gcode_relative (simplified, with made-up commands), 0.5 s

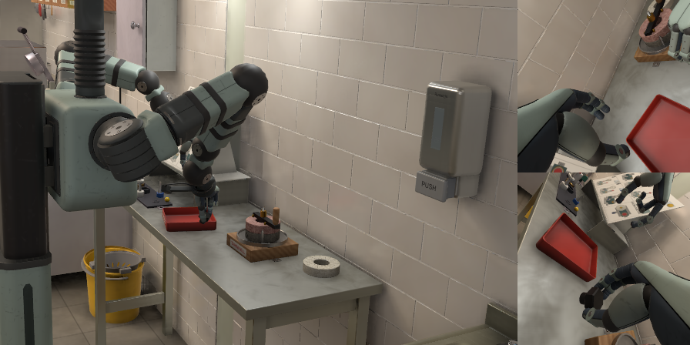R 386 118 826, 16 14 -98, 58 79 21, 24, tips 14 20 105, 20 57 105, 5 55 105, -8 36 47. L 431 293 912, 0 0 -100, -91 42 0, 50, tips 13 -8 104, 20 -71 105, 6 -70 105, -9 -34 55. Base. Camera -336 -1463 1394, 47 85 -25, 88 -47 5

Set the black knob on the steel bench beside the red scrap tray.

T1 G91 G1 X67.4 Y42.7 Z-6.4 A-13.0 B-8.8 C12.8 S8.0
T1 M100 (thumb) -1.3 0.9 -0.8
T2 G91 G1 X0.0 Y0.0 Z0.0 A0.0 B0.0 C0.0 S50.4
